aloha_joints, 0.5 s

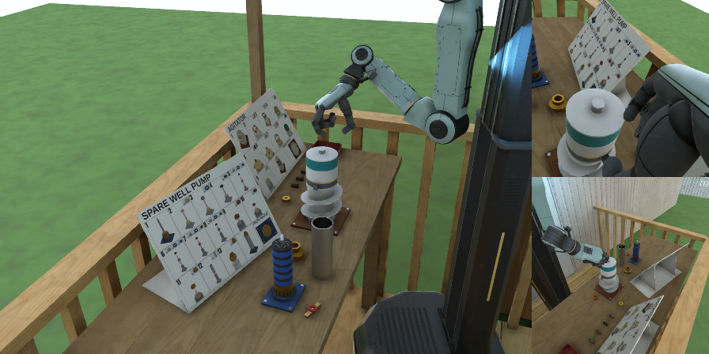R joints 42 -9 129 45 -108 -32, 386 -62 280, -9 34 -93, 96 28 1, 33, tips 21 20 133, 21 93 134, 8 53 90, -13 48 80. Torso joints 840. Base. Camera 474 1443 994, 8 -86 -50, -100 -7 -4
[0.735, -0.157, 2.258, 0.779, -1.881, -0.565, 0.29, 0.021, 0.020, 0.133, 0.021, 0.093, 0.134, 0.008, 0.053, 0.090, -0.013, 0.048, 0.080, 0.840, 0.000, 0.000, 0.000]

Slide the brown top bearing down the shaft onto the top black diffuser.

[0.855, -0.154, 1.912, 0.755, -1.757, -0.889, 0.29, 0.021, 0.020, 0.133, 0.021, 0.093, 0.134, 0.008, 0.053, 0.090, -0.013, 0.048, 0.080, 0.840, 0.000, 0.000, 0.000]
